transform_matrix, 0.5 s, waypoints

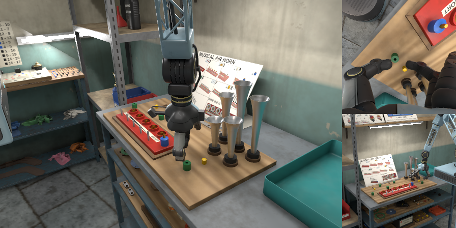R 594 -39 81, 7 7 -100, 72 69 10, 32, tips 0 -29 158, 30 123 158, 0 26 160, -30 125 157. Base. Camera 210 -593 523, 48 77 -42, 84 -54 -4
matrix: -0.693 0.718 0.066 0.594 0.720 0.690 0.072 -0.039 0.006 0.097 -0.995 0.081; gripper: 0.032; thumb: 0.000 -0.029 0.158; index: 0.030 0.123 0.158; middle: 0.000 0.026 0.160; ring: -0.030 0.125 0.157
base: 0.000 0.000 0.000

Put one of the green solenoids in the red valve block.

matrix: -0.693 0.717 0.070 0.597 0.721 0.690 0.069 -0.052 0.001 0.098 -0.995 0.056; gripper: 0.033; index: 0.030 0.125 0.157; middle: 0.000 0.027 0.160; ring: -0.030 0.125 0.156
